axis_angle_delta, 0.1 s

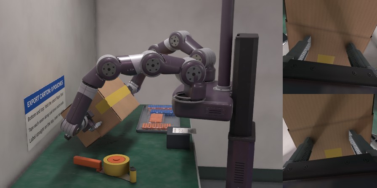R 501 -153 201, 12 99 -8, -65 2 -76, 94. L 502 161 197, 7 -99 -9, 65 -2 76, 94. Base. Camera -153 1560 658, 28 -93 -23, -96 -29 0

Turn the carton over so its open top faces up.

right position: -0.4 0.6 -1.1; rotation: 0.05 -0.98 0.18 18.3; gripper: 9.4
left position: -0.1 -0.9 -0.9; rotation: -0.11 -0.98 -0.15 18.5
base: 0.0 0.0 0.0
